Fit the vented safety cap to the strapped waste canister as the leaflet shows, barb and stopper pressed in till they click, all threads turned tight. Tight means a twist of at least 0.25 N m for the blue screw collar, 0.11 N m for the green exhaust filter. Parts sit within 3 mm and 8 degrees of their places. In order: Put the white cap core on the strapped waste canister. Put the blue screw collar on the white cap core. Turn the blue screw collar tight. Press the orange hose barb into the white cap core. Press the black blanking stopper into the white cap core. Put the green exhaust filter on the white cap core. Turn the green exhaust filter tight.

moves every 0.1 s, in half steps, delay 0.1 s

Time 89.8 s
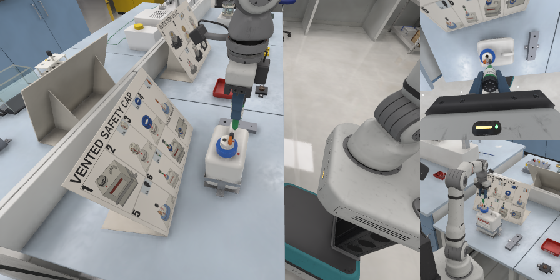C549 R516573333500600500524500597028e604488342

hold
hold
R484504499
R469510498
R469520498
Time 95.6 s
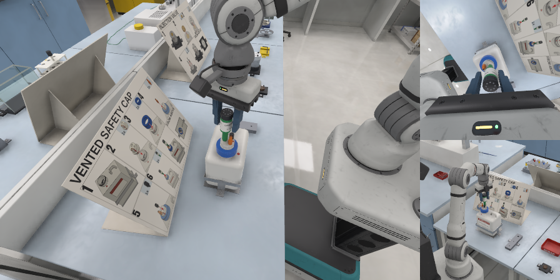C549 R510583332500600500411500546038e595491341

R500500500500388500500
R500500500500388500500
R501500502499388498500
R501500502499388498500
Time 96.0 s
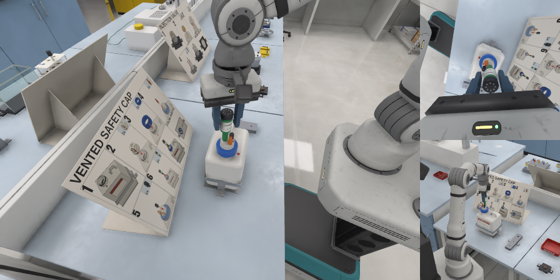C549 R510583332500600500406500467038e596490341

R500500500500388500500
R500500500500388500500
R500500500500388500500
R500500500499388498500
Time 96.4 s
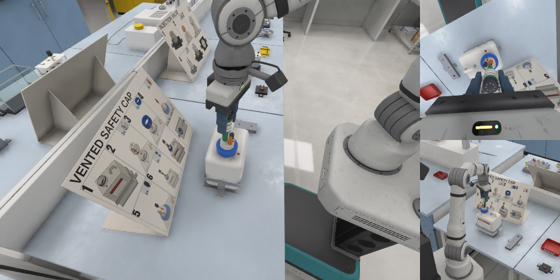C549 R510583333500600500468500405038e595490341

R500500500499388498500
R500500500500388500500
R500500500498388501500
R502498499500388500500
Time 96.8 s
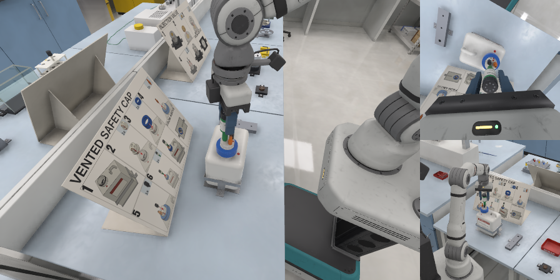C549 R510583333500600500537500407038e595491341

R500498500500388500500
R500500500500388500500
R500500500500388500500
R500500500500388500500
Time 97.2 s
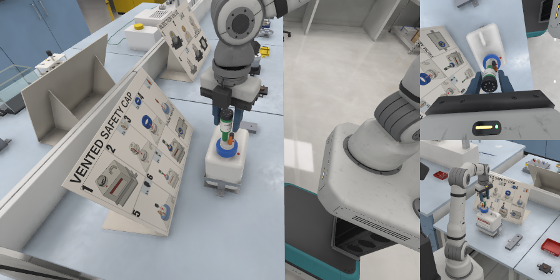C549 R510583333500600500593500462038e595491341

R500500500500388500500
R500500500499388498500
R500500500499388498500
R500500500500396500500
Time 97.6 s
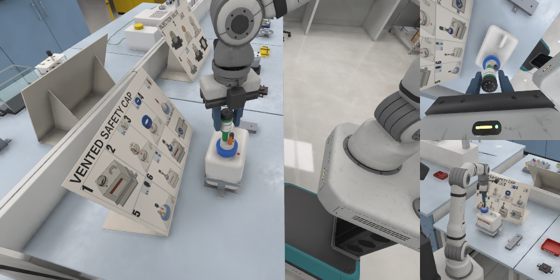C549 R510583332501600500591499541038e595491341

R500500500498434501500
R502498499498474501500
hold
R500500500500500500485
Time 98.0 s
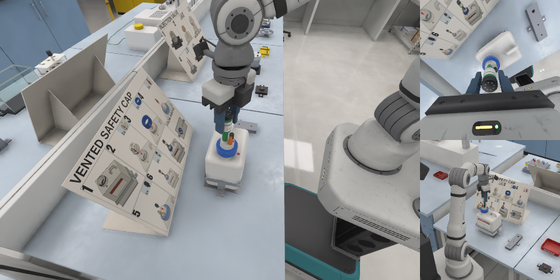C549 R510583332500600500568500573038e595491341

hold
hold
hold
hold
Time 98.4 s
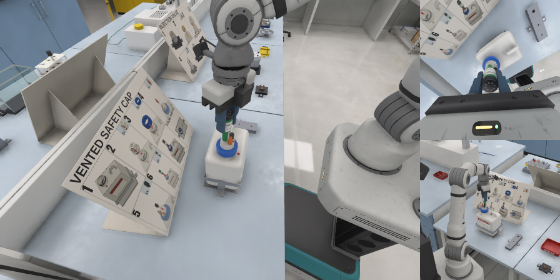C549 R510583332500600500568500573028e595491341

hold
R501498502500506500493
R501498502500544500500
R501498502502586499500
R501498502502608499500
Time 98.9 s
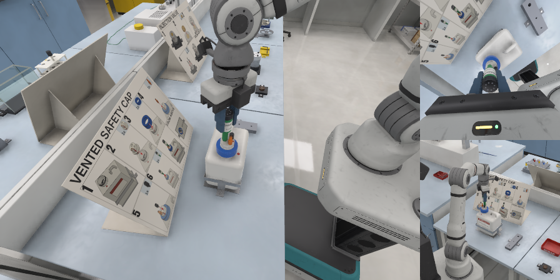C549 R510583332500600499582500558028e595491342

R501498502502612499500
R503498500502614499500
R503498500502614499500
R503498500502612499500
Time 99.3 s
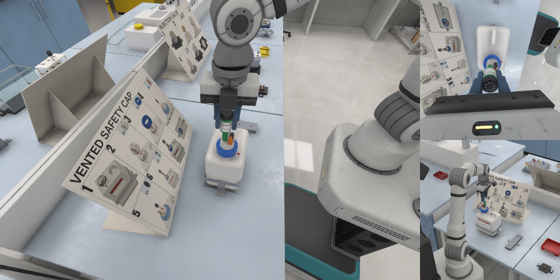C549 R510584332500600500598500481028e595491342

R503498500502612499500
R503498500500612500500
R503498500500612500500
R503498500500614500500
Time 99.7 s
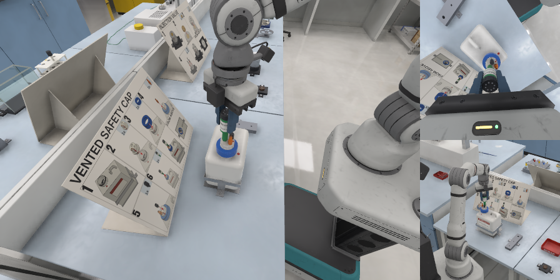C549 R510584332500600500555500416028e595491341

R503498500500614500500
R503498500500612500500
R503498500502612499500
R504498499502614499500
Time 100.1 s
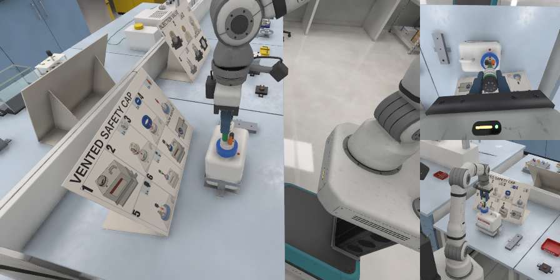C549 R510584333500600499478499403028e595491342

R504498499502614499500
R504498499502612499500
R504498499502612499500
R504498499502612499500
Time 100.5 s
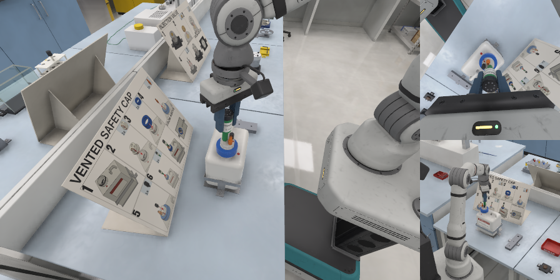C549 R510584333500600500414499449028e595491342

R504498499502612499500
R503498500502612499500
R502498499502614499500
R502498499500614500500
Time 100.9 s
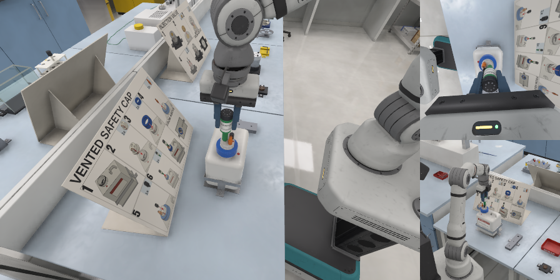C549 R510584333500600500403500526028e595491341

R502498499500612500500
R502498499500612500500
R502498499500604500500
R502498499500568500500
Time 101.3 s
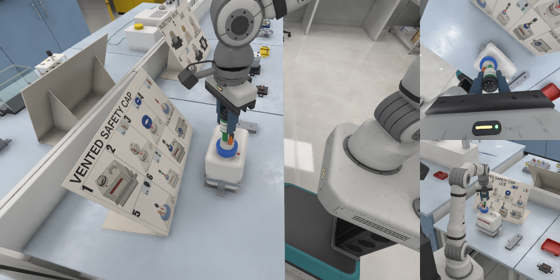C549 R510584333500600500452500588028e595491341

hold
hold
R502498499500500500500
hold
R502498499500500500510
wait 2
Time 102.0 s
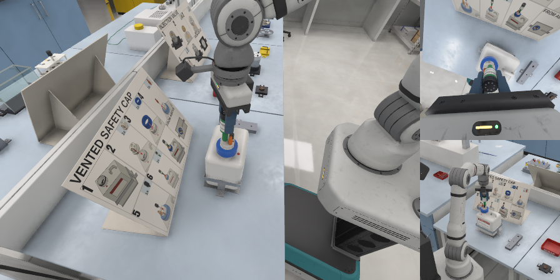C549 R510584333500600500471500596028e595491341

hold
R500500500500492500500
R498500501500456500500
R501500502500416500500
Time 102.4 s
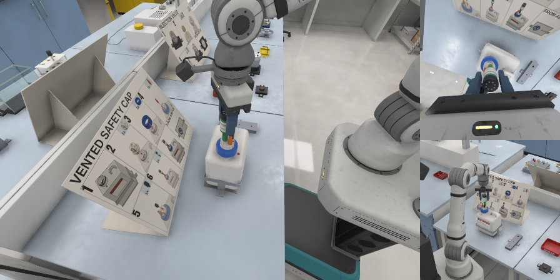C549 R510584332500600500469500595038e595491341

R501500502500392500500
R500500500500388500500
R500500500500388500500
R500500500500388500500
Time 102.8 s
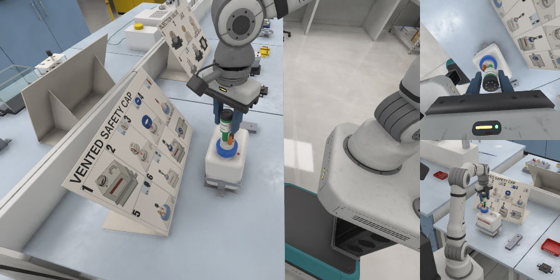C549 R510584333500600500416500554038e595490341

R500500500500388500500
R500500500499388498500
R500500500499388498500
R500500500500388500500
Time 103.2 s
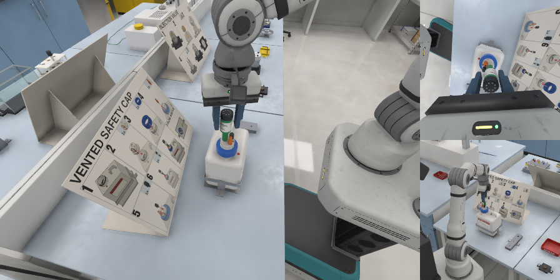C549 R510584332500600500403500477038e595491341

R500498500500388500500
R500498500500388500500
R500500500500388500500
R500500500500388500500
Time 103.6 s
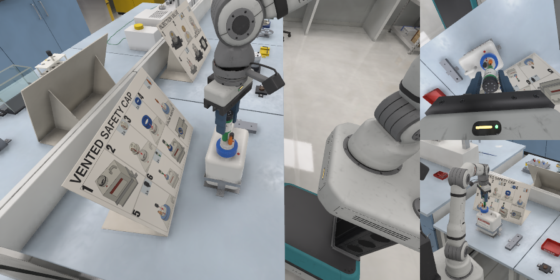C549 R510584333500600500458500409038e595490341

R500500500499388498500
R500500500499388498500
R500500500500388500500
R502498499500388500500
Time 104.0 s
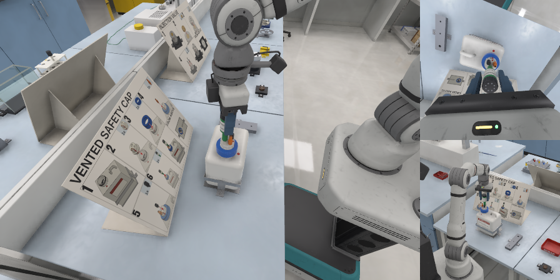C549 R510584333500600500527500404038e595491341

R502498499500388500500
R500500500500388500500
R500500500500388500500
R500500500500388500500
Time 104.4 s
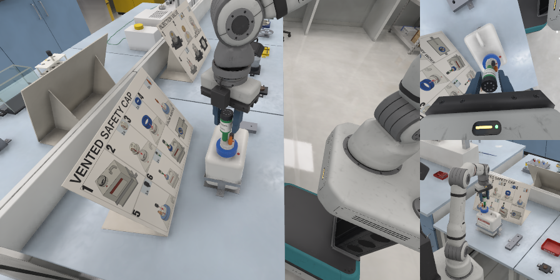C549 R510584332500600500588500453038e595491341

R500500500500388500500
R500500500499388498500
R500500500499388498500
R500500500498396501500
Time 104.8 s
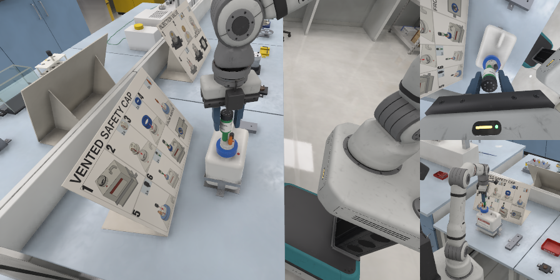C549 R510584332500600500595500531038e595491341

R501498502498434501500
R501498502500474500500
hold
R499500498500500500485
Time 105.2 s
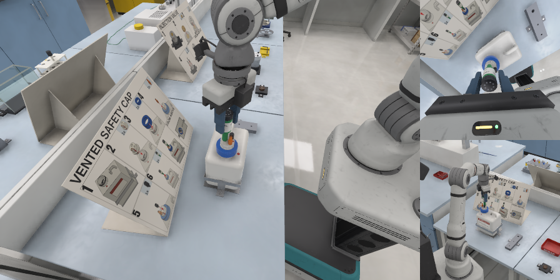C549 R510583333500600500568500573038e595491341

hold
hold
R501500502
R501500502500508500500
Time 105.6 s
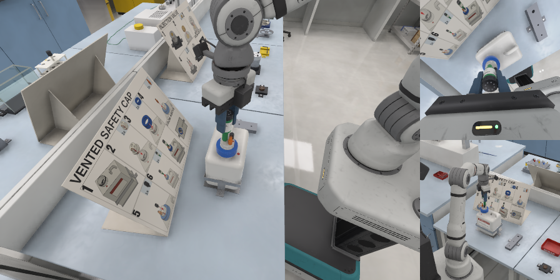C549 R510584332500600500568500573028e595491341

R501500502500544500500
R501500502500586500492
R501500502500608500500
R501500502502612499500
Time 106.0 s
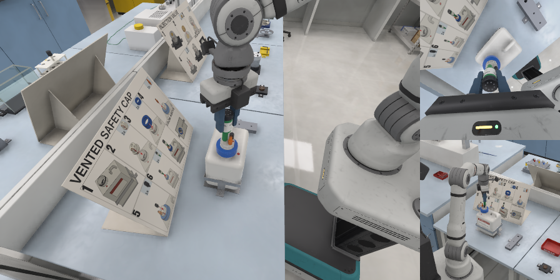C549 R510584332500600500592500540028e595491342

R501500502502612499500
R501500502502614499500
R504500502502614499500
R504500502502612499500
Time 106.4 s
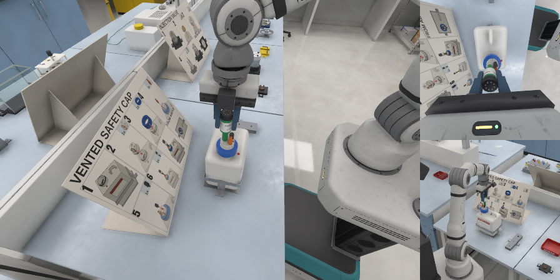C549 R510584332500600500596500472028e595491341

R504500502500612500500
R504500502500614500500
R504500502500614500500
R504500502502612499500
